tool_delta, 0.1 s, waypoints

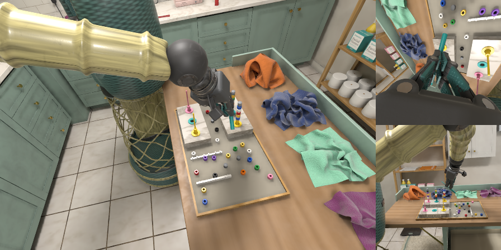R 74 385 399, 43 84 32, -89 35 28, 3. Camera 1383, -8 75 66, 99 11 0

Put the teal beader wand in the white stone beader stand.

R476558475502471520497
